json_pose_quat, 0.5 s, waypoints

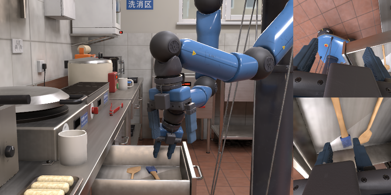R 373 -190 105, -7 -37 -93, 84 -52 15, 44. L 627 94 279, -12 3 -99, 20 -98 -5, 94. Camera 1223 635 493, -67 -72 -14, -73 68 0
{"right": {"position": [0.373, -0.190, 0.105], "rotation": [0.150, 0.865, 0.464, -0.120], "gripper": 0.044}, "left": {"position": [0.627, 0.094, 0.279], "rotation": [0.020, -0.993, -0.104, 0.056], "gripper": 0.094}}

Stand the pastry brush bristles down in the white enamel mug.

{"right": {"position": [0.392, -0.188, 0.017], "rotation": [0.133, 0.836, 0.486, -0.220]}}
